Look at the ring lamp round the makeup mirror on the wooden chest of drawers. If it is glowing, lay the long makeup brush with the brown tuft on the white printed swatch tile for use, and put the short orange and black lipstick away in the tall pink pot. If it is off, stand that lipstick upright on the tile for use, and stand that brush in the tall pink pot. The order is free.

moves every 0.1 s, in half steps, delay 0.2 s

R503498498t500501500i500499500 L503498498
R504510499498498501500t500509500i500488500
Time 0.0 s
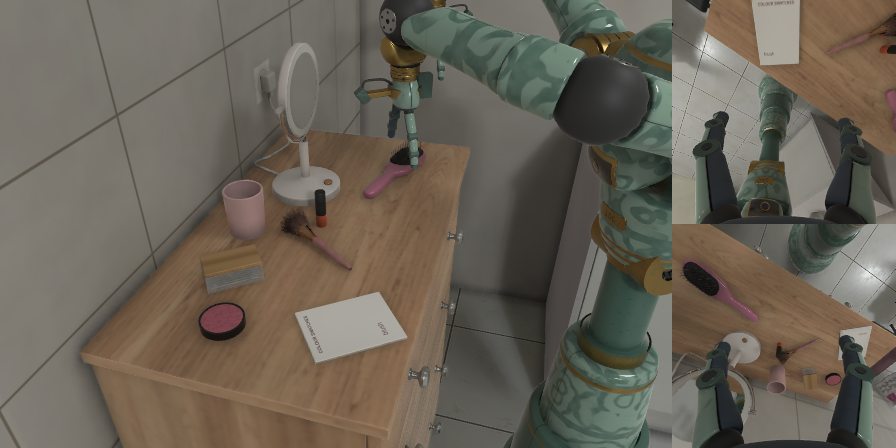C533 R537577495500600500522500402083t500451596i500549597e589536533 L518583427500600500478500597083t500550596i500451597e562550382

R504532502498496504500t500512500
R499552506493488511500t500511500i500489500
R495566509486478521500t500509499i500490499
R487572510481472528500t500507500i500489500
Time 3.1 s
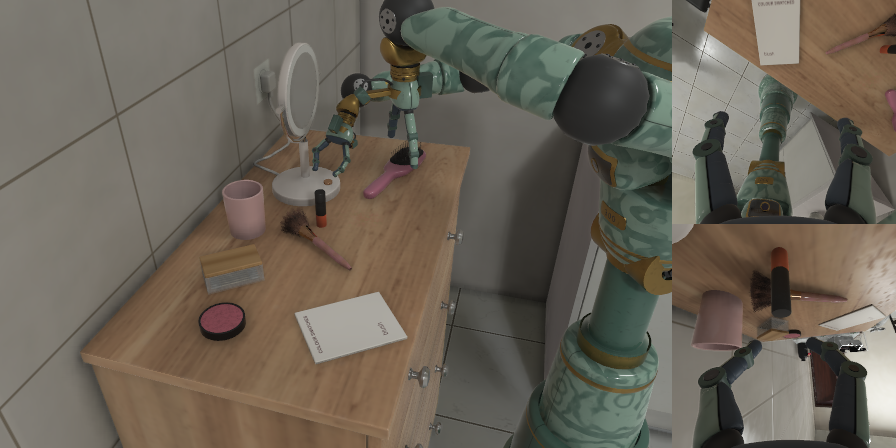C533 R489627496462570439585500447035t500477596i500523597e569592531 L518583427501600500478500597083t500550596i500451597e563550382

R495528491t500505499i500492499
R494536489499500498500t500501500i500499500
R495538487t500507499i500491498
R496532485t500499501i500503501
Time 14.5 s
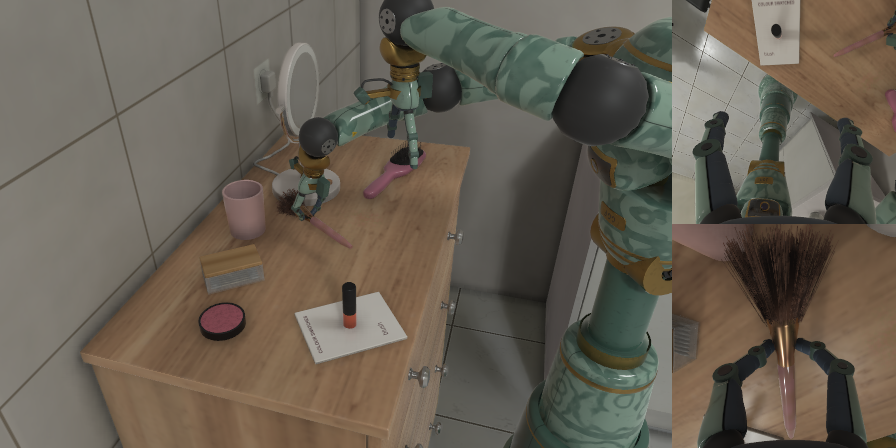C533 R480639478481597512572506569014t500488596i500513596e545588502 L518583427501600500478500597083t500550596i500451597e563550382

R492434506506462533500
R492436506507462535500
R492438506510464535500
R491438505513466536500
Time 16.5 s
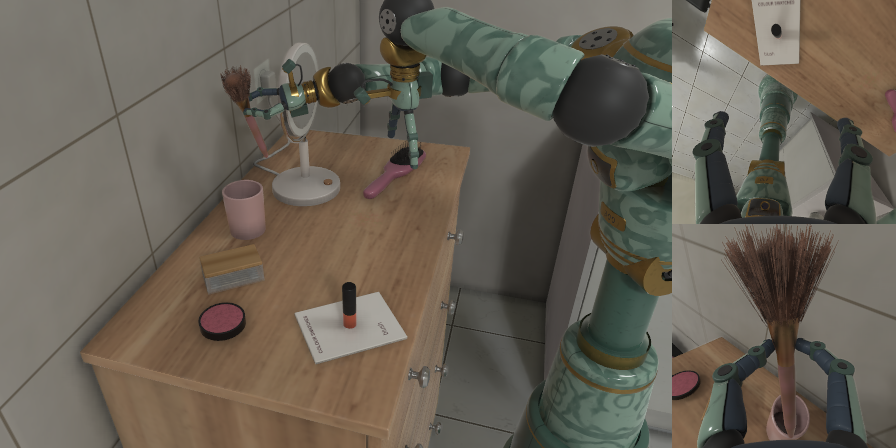C533 R458586475403511478476469592014t500488596i500513596e554598513 L518582427501600500478500597083t500550596i500451597e563550382

R491548489517498528500e510562429
R494546489514500522500e504532454
R495542491508500514500e499516470
R498530494503500508500
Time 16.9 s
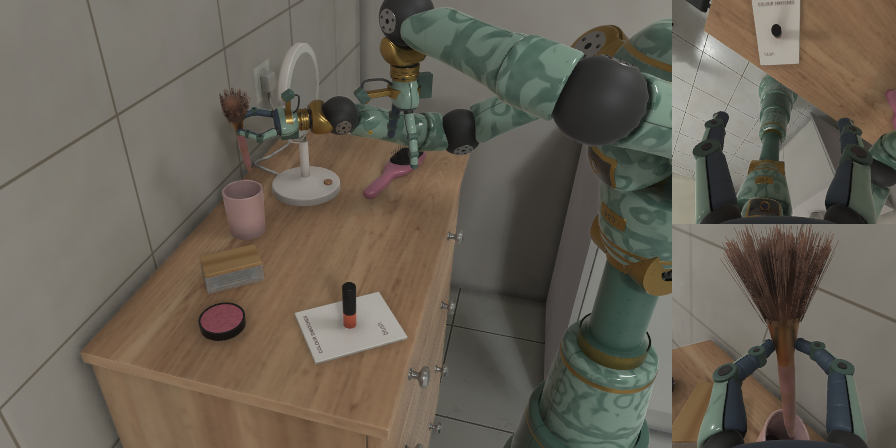C533 R454596473403495476481455587014t500488596i500513596e556614498 L518582426501600500478500597083t500550596i500451597e563550382

R500514497
R503504498
hold
hold
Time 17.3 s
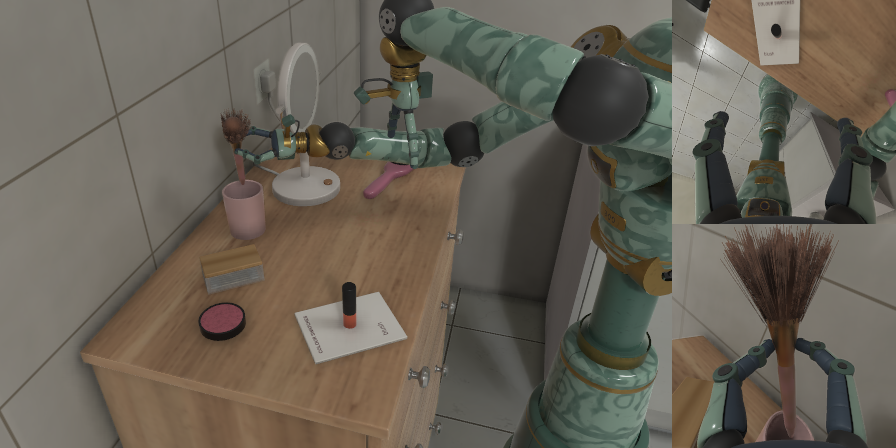C533 R453602472403491476483452586014t500488596i500513596e557615496 L518583427501600500478500597083t500550596i500451597e563550382

hold
R503500500
R501518504
R500538513
R498560520
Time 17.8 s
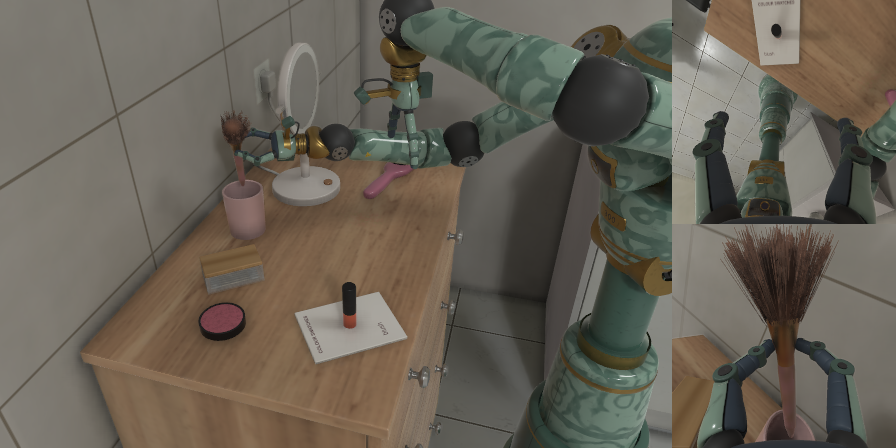C533 R453603472403491476483452586014t500488596i500513596e557615496 L518583427501600500478500597083t500550596i500451597e563550382

R497574522e489484509
R499570521e483476508
R500556523
R501540514
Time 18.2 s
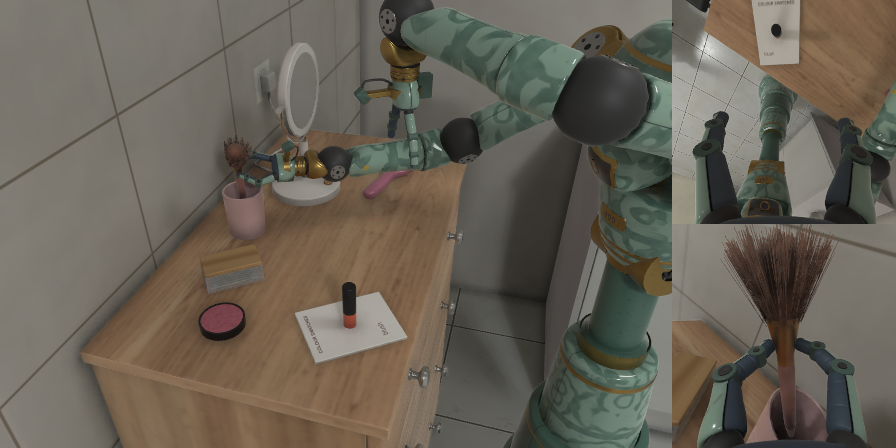C533 R452618477403491476483452586014t500488596i500513596e556614497 L518583427501600500478500597083t500550596i500451597e563550382

R503528508
R505518503
R505512503
hold
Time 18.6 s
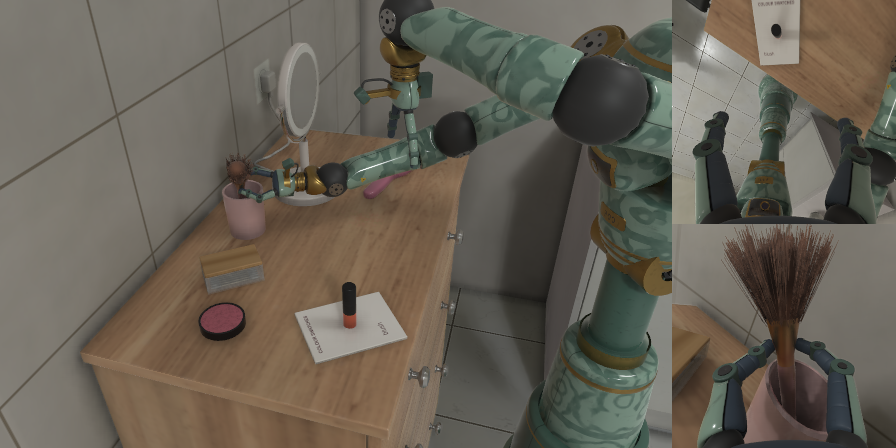C533 R451627480403491476483452586014t500488596i500513596e553611497 L518583427501600500478500597083t500550596i500451597e563550382

hold
hold
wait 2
R509496495
hold
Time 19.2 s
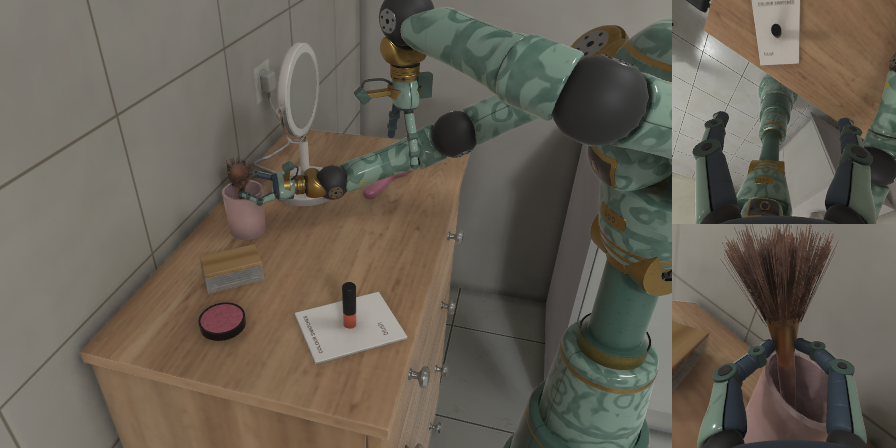C533 R451628481403491476483452586014t500488596i500513596e552610495 L518583427501600500478500597083t500550596i500451597e563550382

R508494497
hold
hold
Rt500509496i500486494
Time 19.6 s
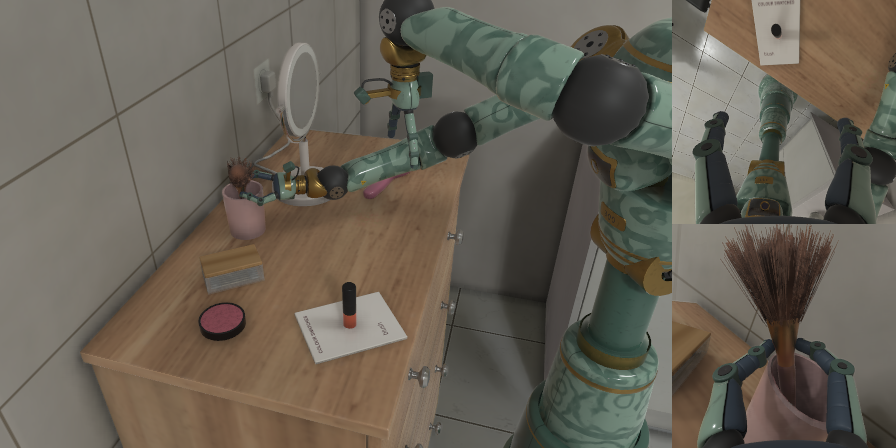C533 R451628481403491476483452586014t500488596i500513596e553610496 L518583427501600500478500597083t500550596i500451597e563550382

R507496499t500503499i500495499
Rt500499500i500501500
Rt500497500i500503500
R514498499t500495500i500505500
R524500502t500482500i500517500
R536498504t500480500i500519500
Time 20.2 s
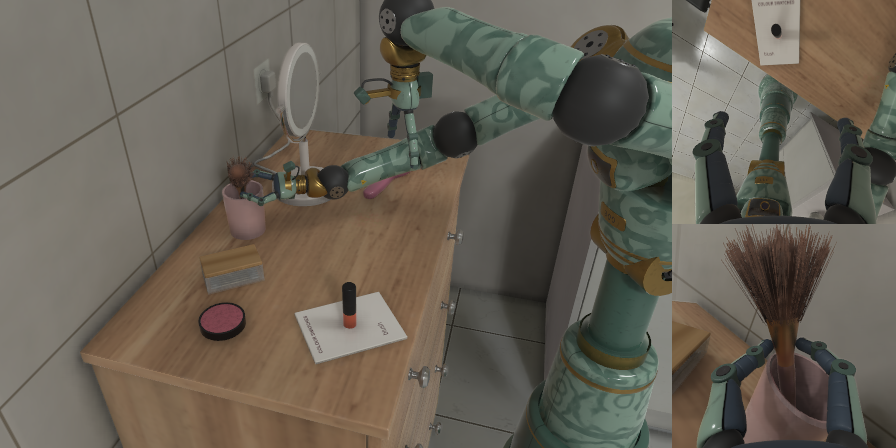C533 R451628481403491476483452586018t500486596i500515597e553611496 L518583427501600500478500597083t500550596i500451597e563550382

R551498506t500484500
R572494505
R591484503499498498500t500498500i500503500
R598470495500498500500
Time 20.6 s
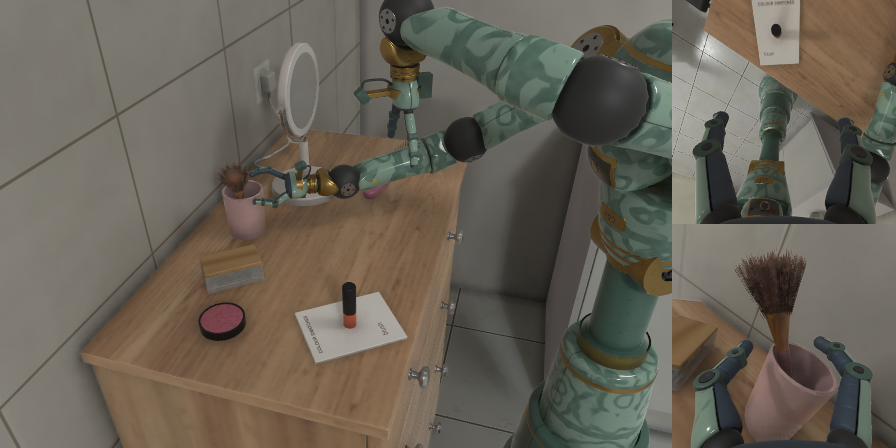C533 R458629482403491476483452586053t500467597i500531597e561617502 L518583427501600500478500597083t500550596i500451597e563550382

R593460489
R571462487
R550468489
R532478493
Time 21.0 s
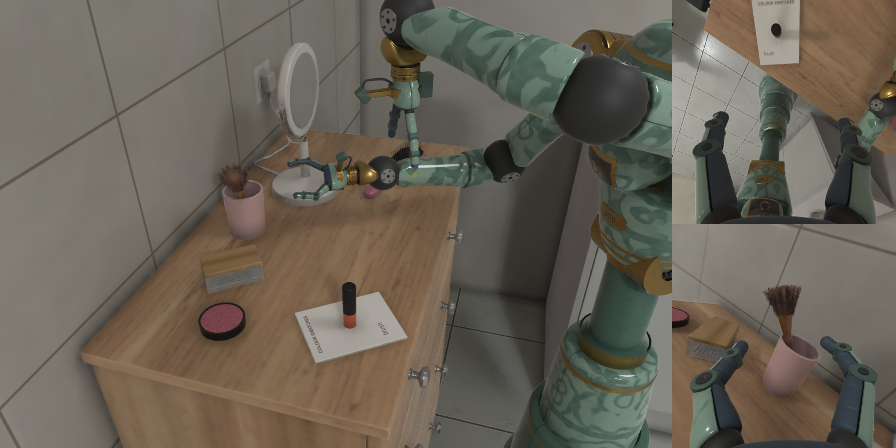C533 R478624482403492475482452586058t500465597i500534597e582631503 L519582427501600500478500597083t500550596i500451597e563550382

R519488495
R509492495500502500500
hold
hold
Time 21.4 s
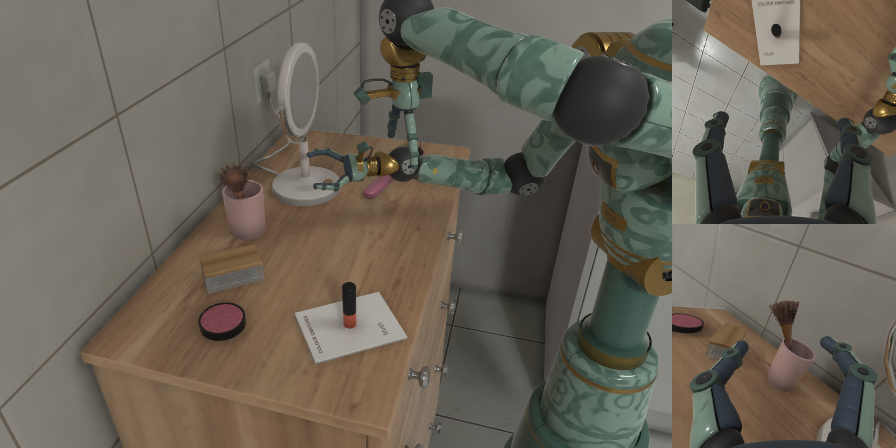C533 R485619480403491476482452586058t500465597i500534597e589635499 L518583427501600500478500597083t500550596i500451597e562550382

hold
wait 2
R502498499
hold
R502498499
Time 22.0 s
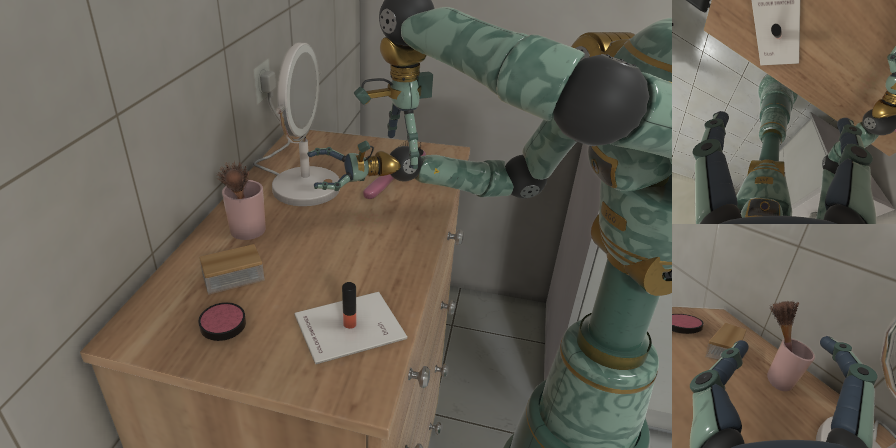C533 R485619480403492476483452586058t500465597i500534597e589635498 L518583427501600500478500597083t500550596i500451597e562550382

hold
hold
R503498498
hold
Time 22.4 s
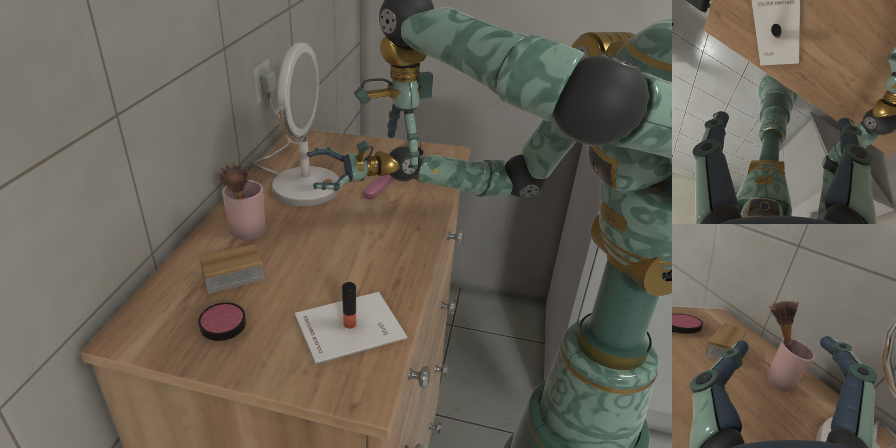C533 R485619480403492476483452586058t500465597i500534597e589635498 L518583427501600500478500597083t500550596i500451597e562550382

hold
hold
hold
hold
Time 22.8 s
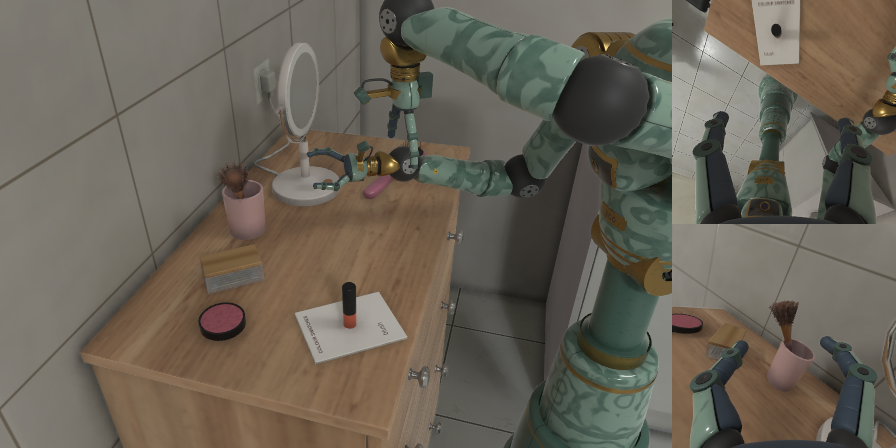C533 R485619480403492476483452586058t500465597i500534597e589635498 L518583427501600500478500597083t500550596i500451597e562550382

done
